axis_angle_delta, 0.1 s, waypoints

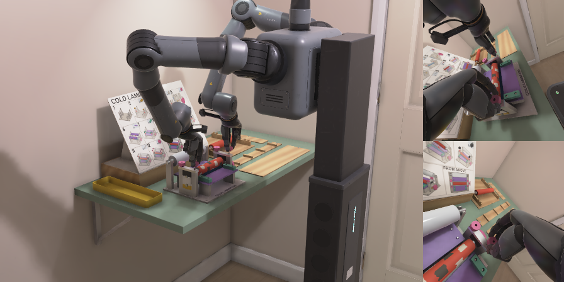R 389 -122 133, 0 0 -100, 32 -95 0, 16, tips 16 31 123, 25 62 124, 6 64 124, -14 43 56. L 388 89 134, -1 0 -100, -33 95 0, 16, tips 17 -31 123, 25 -65 125, 6 -62 123, -14 -43 57. Base. Camera -740 1518 799, 56 -77 -31, -80 -59 0

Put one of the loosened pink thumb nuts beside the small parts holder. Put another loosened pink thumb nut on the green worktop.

right position: -0.3 -0.5 0.8; rotation: 0.00 0.00 -1.00 4.0; gripper: 0.0; thumb: 0.3 2.3 -0.8; index: -0.1 -1.2 -0.5; middle: 0.0 -1.2 -0.5; ring: 0.0 0.0 0.0
left position: -0.2 0.3 1.2; rotation: -0.31 -0.21 -0.93 0.7; gripper: 0.0; thumb: 0.3 -2.2 -0.8; index: -0.1 1.5 -0.5; middle: 0.0 0.8 -0.3; ring: 0.0 0.0 -0.1
base: 0.0 0.0 0.0
